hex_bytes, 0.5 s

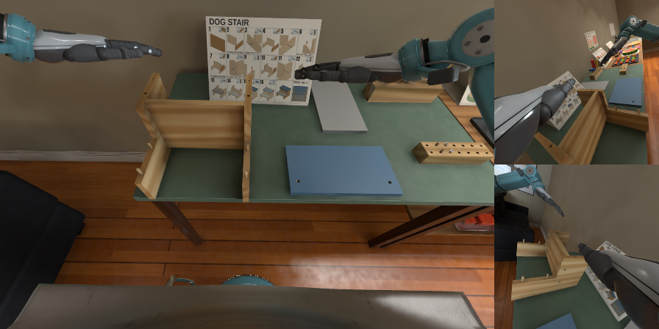R 173 289 339, -36 92 -13, -66 -15 73, 28, tips 56 104 74, 26 141 100, 4 153 102. L -243 255 351, 39 91 -10, -63 19 -75, 29, tips 56 -104 74, 27 -143 97, 4 -153 102. Base. Camera 1369, 0 83 56, 100 0 0

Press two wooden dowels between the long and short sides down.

9B0A33CE27D89CE4A3B2B8008008008008008008008008006ED8FCB0784F9F2B5EB08800800800800800800800800800800800800
